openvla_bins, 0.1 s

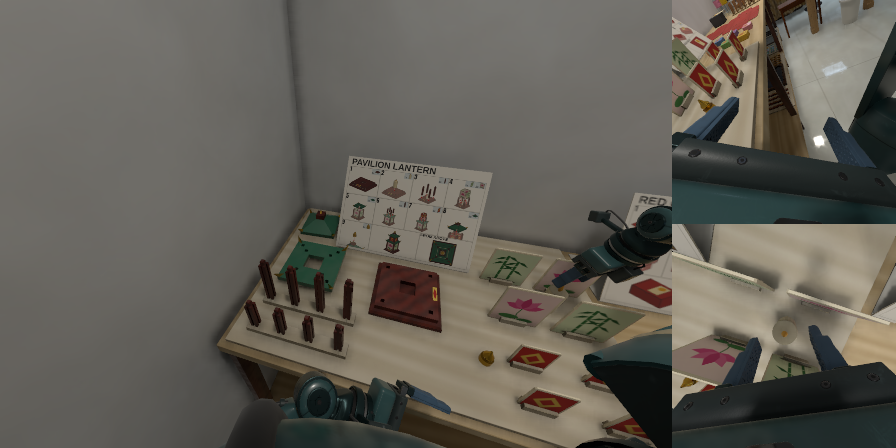R 558 130 579, -6 61 79, 97 -15 19, 62. L 154 362 400, 90 44 7, -41 88 -24, 110. Base. Camera 590, 0 -79 -62

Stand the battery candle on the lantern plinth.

128 128 128 128 128 128 144 128 128 128 128 128 128 255 128 128 128
